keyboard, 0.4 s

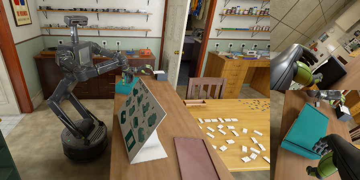R -58 541 1216, -7 99 -12, 44 13 89, 46, tips 15 16 124, 21 77 125, 4 78 125, -13 78 121, -28 80 109. L 177 580 1599, 88 46 7, -47 88 9, 31, tips 15 -24 124, 21 -70 125, 4 -70 125, -12 -71 121, -27 -73 109. Base. Camera 1538, 1 44 90, 100 -3 0

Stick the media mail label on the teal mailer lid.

L> d29 f1 w4 x5 thumb 0 -2 0 index 0 2 0 middle -1 0 0 ring 0 2 0 little -1 3 0
